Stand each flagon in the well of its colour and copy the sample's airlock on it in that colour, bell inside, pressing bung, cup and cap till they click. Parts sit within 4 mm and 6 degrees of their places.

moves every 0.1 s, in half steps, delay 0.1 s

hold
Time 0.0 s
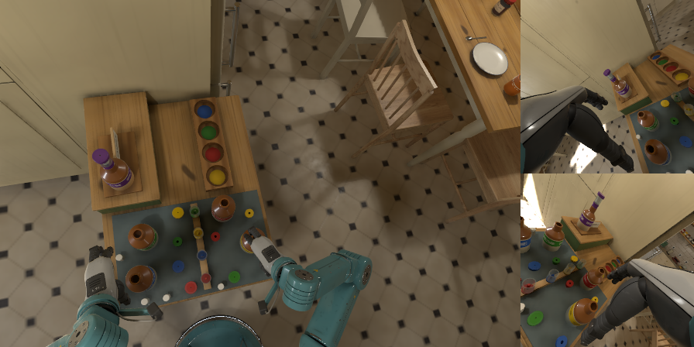C571 R531729261500600500454500589096t515488623i521606624m504606625e597727250 L447697248500600500546500411096t515512623i523394624m506394625e409688191

hold
Li501500500
Li502500500m501500500
Li502500500m502500500
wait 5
R500498500 L500498500
R500490500e503490497 L502490499e501492497
R501482497e506478493 L501480497e505484496
R501474497e507470491 L501472497e506476493
R502466499e504466490 L501468497e506472493
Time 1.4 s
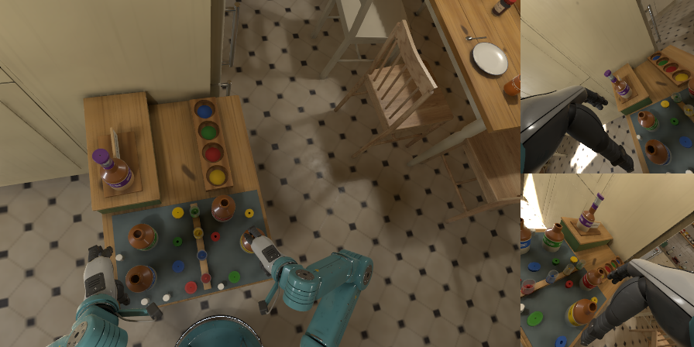C571 R531726261500600500454500589096t515488623i521606624m504606625e598723249 L448694248500600500546500411096t515512623i523394624m506394625e410685190

R500458500e504458490 L500460500e510464492
R499452498e503452490 L499452498e512462493
R499446498e500450494 L500446500e515458494
R500442500e498450494 L500444500e517454493
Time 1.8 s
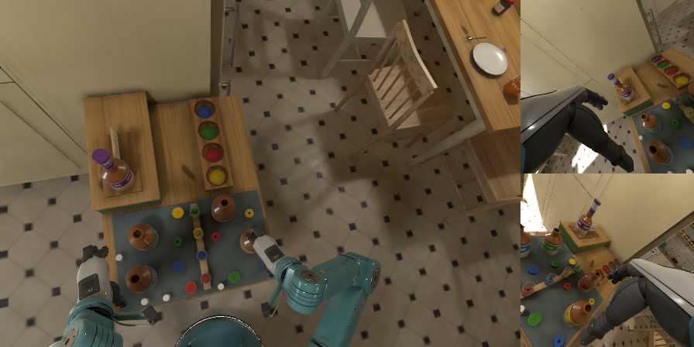C571 R531718261500600500454500589096t515488623i521606624m504606625e598716247 L448686248500600500546500411096t515512623i523394624m506394625e412679189

R500450500e501454491 L502450499e512456493
R500454500503500501500e503454490 L500454500503500501500e510458492
R500458500e503458490 L500458500e508462493
R500458500e501458493 L500458500e509462494
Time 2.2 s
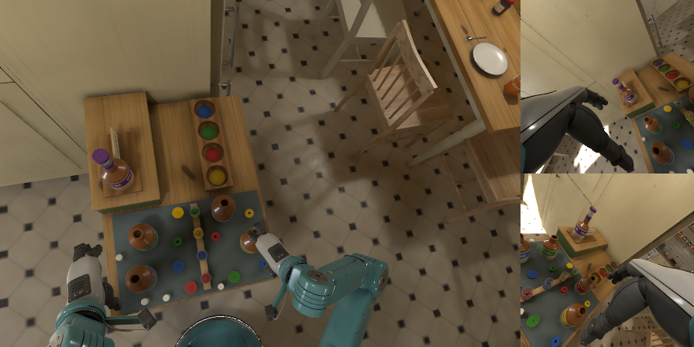C571 R531706261500600501454499589096t515488623i521606624m504606625e598704245 L448674248500600501546501411096t515512623i523394624m506394625e415668187

R500464500e503462492 L500462500e509464494
R500464500e500464494 L500466500e509468496
R501464502e500464494 L500464500e509466496
R500464500e500464494 L500464500e507466495
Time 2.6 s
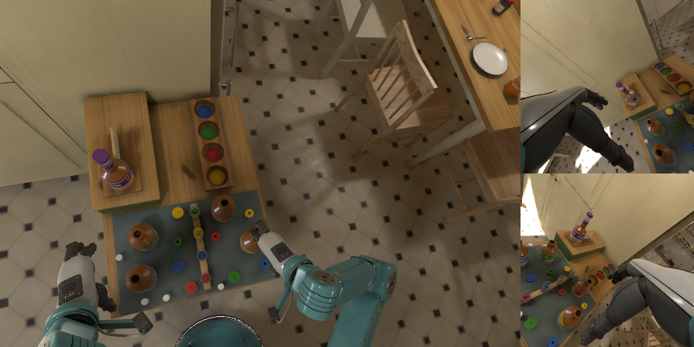C571 R531699260500600501454499589096t515488623i521606624m504606625e598698244 L448667248500600501546501411096t515512623i523394624m506394625e416663186

R500464500e501462493 L500464500e507464495
R500462500e500462494 L500462500e507464497
R500462500e501460493 L498462501e507462497
R500462500e501458493 L498462501e507462495
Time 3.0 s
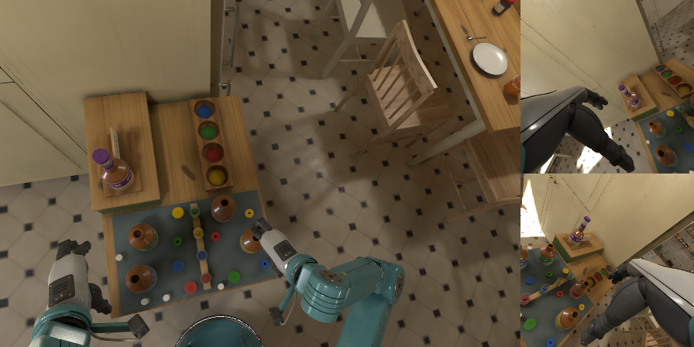C571 R531690261500600501454499589096t515488623i521606624m504606625e598688243 L448658248500600501546501411096t515512623i523394624m506394625e418653184

R500462500e500460496 L500462500e507462497
R500460500e497462497 L501460502e510464498
R500464500e498464496 L501464502e507466497
R500468500e500466496 L500468500e506470498
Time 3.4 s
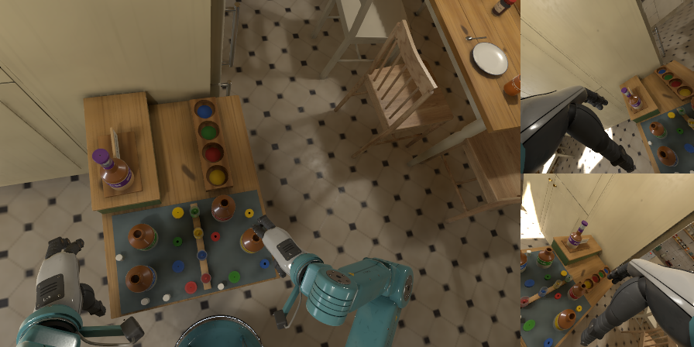C571 R531682261500600501454499589096t515488623i521606624m504606625e598680242 L448650248500600501546501411096t515512623i523394624m506394625e420646184

R500468500e498466496 L500468500e506470498
R498468501e498466496 L500468500e506468498
R501466502e498466496 L500468500e506468498
R501468502e498468496 L500468500e506470500
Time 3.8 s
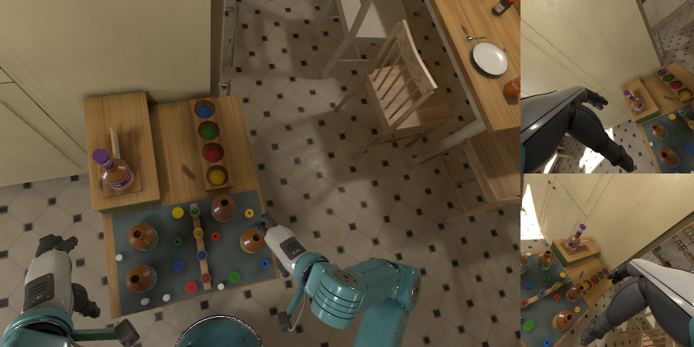C571 R531676261500600501454499589096t515488623i521606624m504606625e598674241 L448644248500600501546501411096t515512623i523394624m506394625e421641183

R500468500e498468496 L500468500e506470500
R500468500e498466496 L498468501e506468500
R500470500497500499500e498468496 L498470501e504470500
R500464500e498462496 L500464500499500498500e506466500
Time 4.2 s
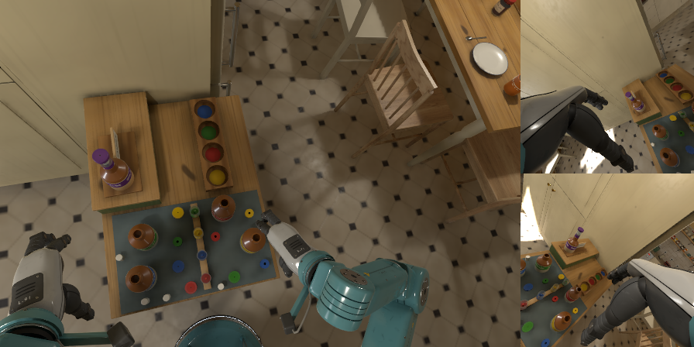C571 R531668261500600501454499589096t515488623i521606624m504606625e598666240 L447636248500600501546501411096t515512623i523394624m506394625e422633183

R498458501500500500500e498458496 L500460500e509462501
R500460500e500460496 L500460500e506464500
R500460500e500460496 L500460500e507462501
R500460500e500458496 L501460502e507462501
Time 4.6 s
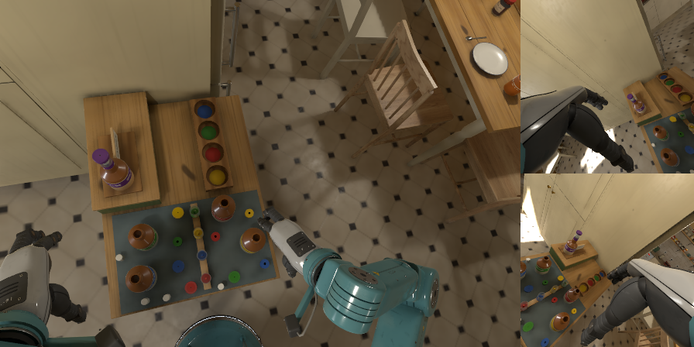C571 R531661261500600500454500589096t515488623i521606624m504606625e598660240 L447629248500600500546500411096t515512623i523394624m506394625e423627183

R500464500e502460495 L499464503e505466502
R500472500e504466494 L498472501e503474503
R501480502e503476497 L500480500e503484503
R501488502e497488499 L500488500
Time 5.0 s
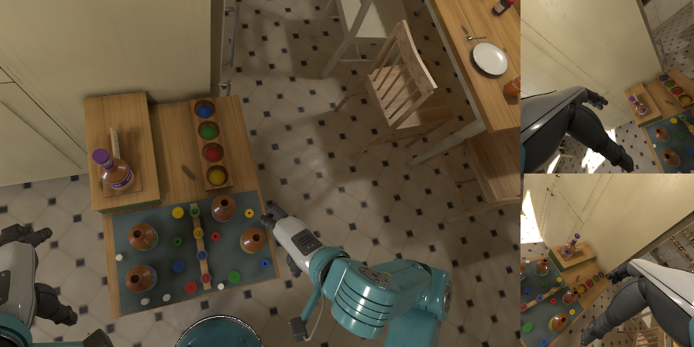C571 R531653261500600500454500589096t515488623i521606624m504606625e599650239 L447621248500600500546500411096t515512623i523394624m506394625e424620183

Re500498500 L500496500498500501500
R498498501
hold
hold
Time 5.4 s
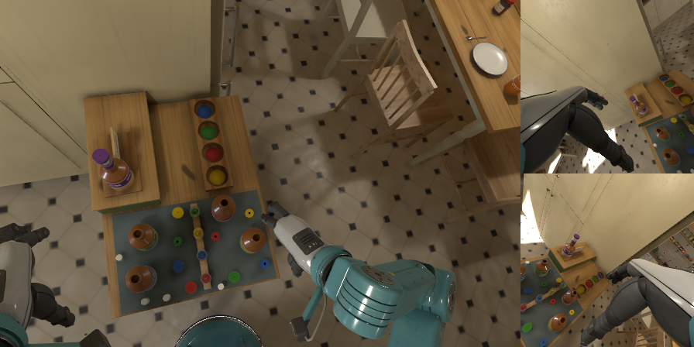C571 R531652261500600500454500589096t515488623i521606624m504606625e599650239 L447621248500600500546500411096t515512623i523394624m506394625e424619183

hold
R494510511503494503500e516500491
R486524523505488507500e528502484
R482534529506484509500e531510481
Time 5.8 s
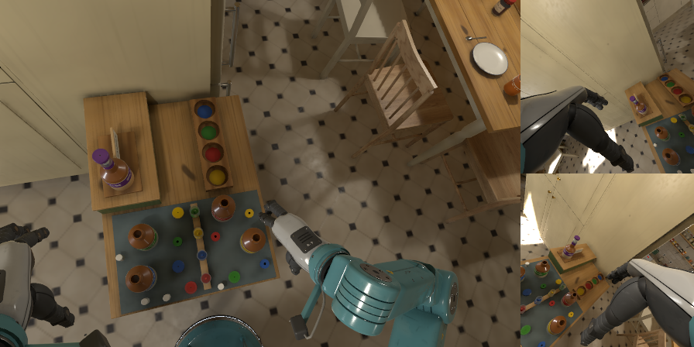C571 R530654263499600502452498587096t515488623i521606624m504606625e599650238 L447620248500600500546500411096t515512623i523394624m506394625e424619183

R480542532507482508500
R479560532509478511500
R477582533510476513500e536540466
R481596527512474514500e539540458
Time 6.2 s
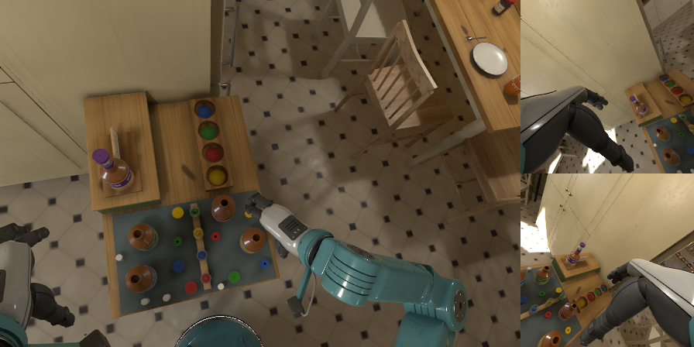C571 R524667271490599507438489578096t515488623i521606624m504606625e607656232 L447620248500600500546500411096t515512623i523394624m506394625e424619183

R483604518512474514500
R487608501510476515500
R490610487510476513500
R493606473512476513500
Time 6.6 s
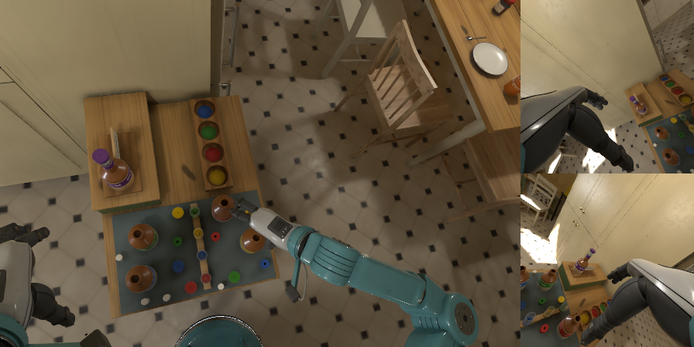C571 R521687272480597511428478566096t515488623i521606624m504606625e613661225 L447620248500600500546500411096t515512623i523394624m506394625e424619183

R495602461512476513500
R495596446510476513500
R493588434509476511500
R491578424510476513500
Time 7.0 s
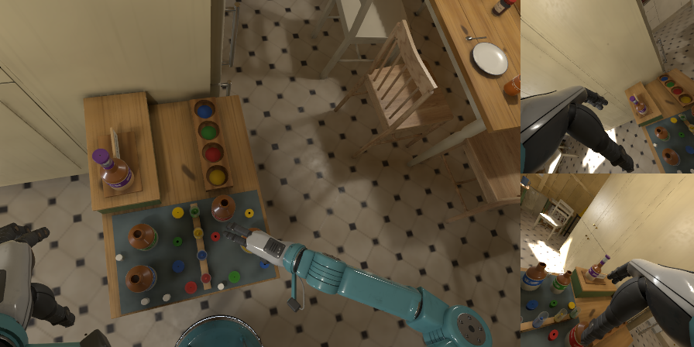C571 R520708263469594514420466550096t515488623i521606624m504606625e620663217 L447620248500600500546500411096t515512623i523394624m506394625e424619183

R489566420510476513500
R491550426509478511500
R491538437506480510500
R493530451506482509500
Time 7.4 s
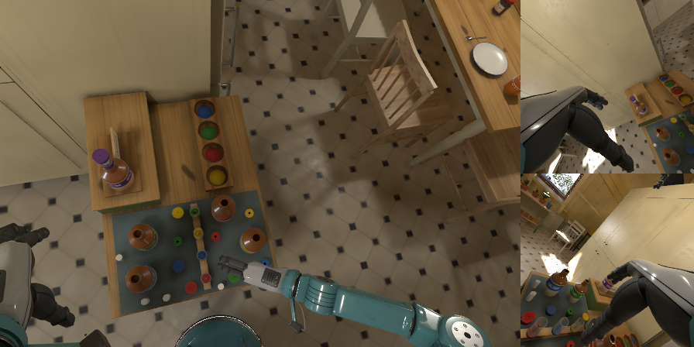C571 R517720248459590515417456534096t515488623i521606624m504606625e622667211 L447620248500600500546500411096t515512623i523394624m506394625e424619183

R494524464505486507500
R496514480
hold
hold
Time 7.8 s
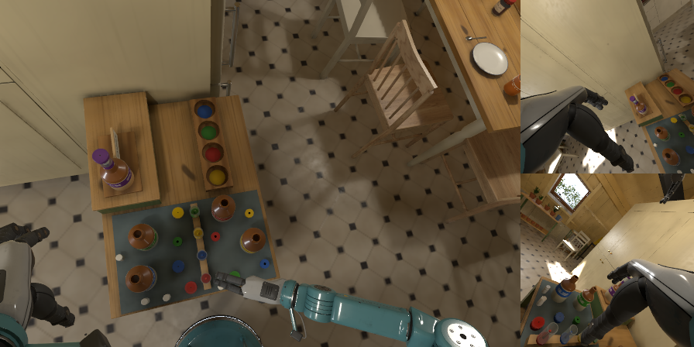C571 R516724241454588514416452526096t515488623i521606624m504606625e623669209 L447620248500600500546500411096t515512623i523394624m506394625e424619183

hold
B500498500
B499493502
B498487504
B498479505
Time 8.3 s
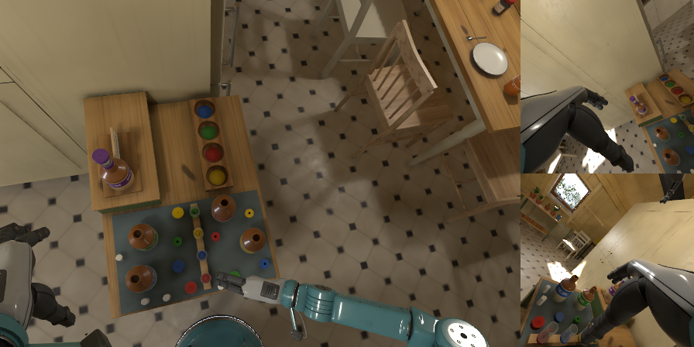C571 R516724241454588514416452526096t515488623i521606624m504606625e624669210 L448620248500600500546500411096t515512623i523394624m506394625e425619183

B497472507
B496465509
B496459511
L503500501 B496453512
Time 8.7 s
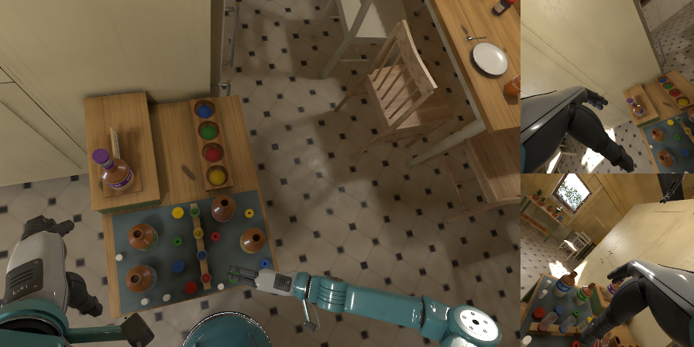C571 R527724247454588513415452524096t515488623i521606624m504606625e637669219 L458620252500600500548500413096t515512623i523394624m506394625e439619187

B495448513
B494443514
B494440516
B494436517
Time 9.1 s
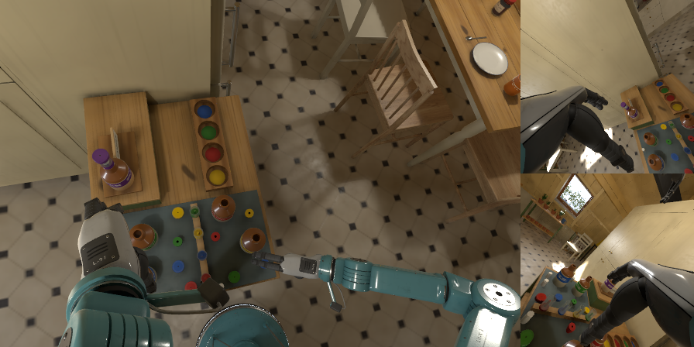C571 R542724255454588511415452521096t515488623i521606624m504606625e651669230 L473620258500600500552500414096t515512623i523394624m506394625e455619192

B494434517
B493432517
B493430518
B493429518
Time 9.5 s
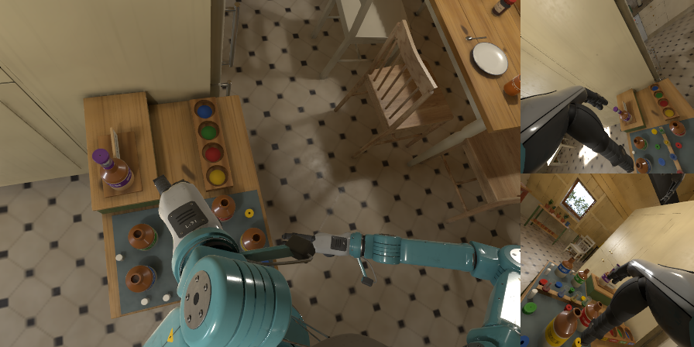C571 R564724268453588508414452516096t515488623i521606624m504606625e673669248 L495620267500600500556500417096t515512623i523394624m506394625e479619200

B494430518
B494432518
B494433517
B494435516
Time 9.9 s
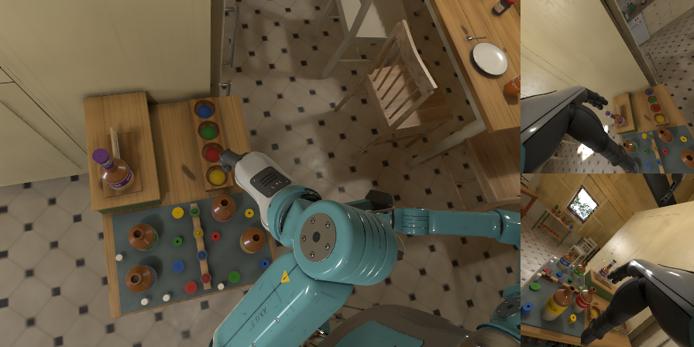C571 R585724283453588506413452511096t515488623i521606624m504606625e696669269 L517620278500600500561500420096t515512623i523394624m506394625e505619210

B494439516
B494443515
B494447513
B495452512
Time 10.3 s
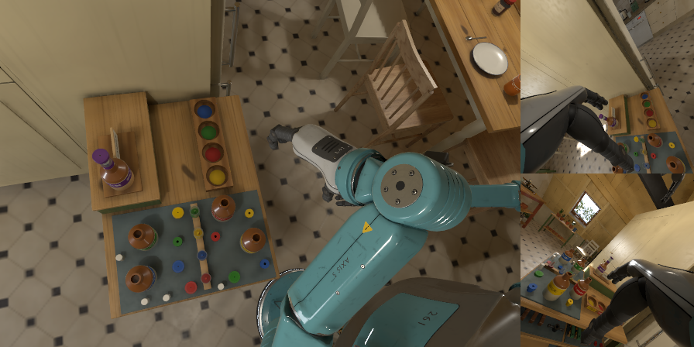C571 R606724298452588503412452507096t515488623i521606624m504606625e719669293 L538620290500600500565500424096t515512623i523394624m506394625e532619222

B496458511
B497464509
B497471508
B497478506
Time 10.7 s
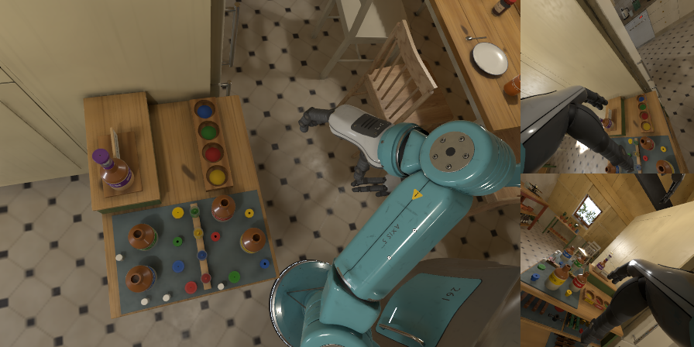C571 R617724307452588502412452504096t515488623i521606624m504606625e727669303 L548620297500600500567500426096t515512623i523394624m506394625e542619228

B498484504
B499491502
B501497501
B506497502
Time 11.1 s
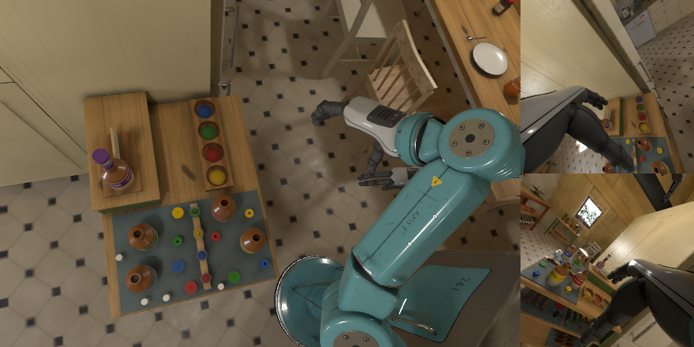C571 R621724311452588501412452503096t515488623i521606624m504606625e732669309 L554620300500600500568500427096t515512623i523394624m506394625e548619231

B513492504
B520487506
B526483507
B532479509
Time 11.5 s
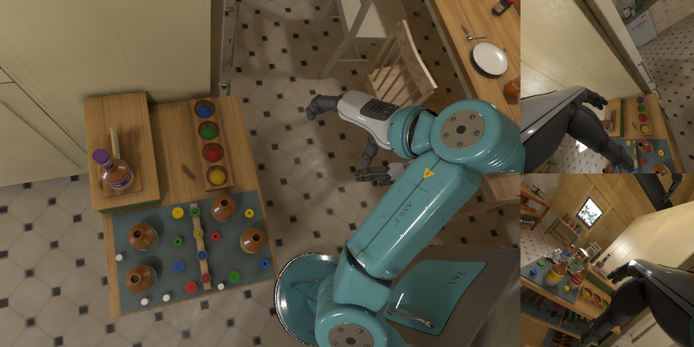C571 R618724318452588501412452502096t515488623i521606624m504606625e729669319 L550620306500600500569500428096t515512623i523394624m506394625e546619239

B538476512
B543473513
B548471514
B552468515
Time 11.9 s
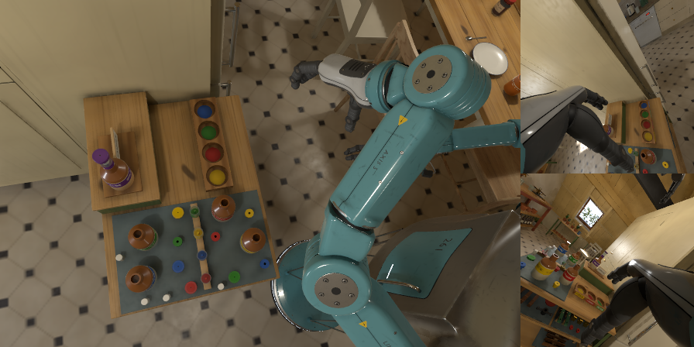C571 R611724334452588499412452499096t515488623i521606624m504606625e723669337 L544620320500600500571500430096t515512623i523394624m506394625e542619251

B555466516
B557465517
B558465518
B559464518
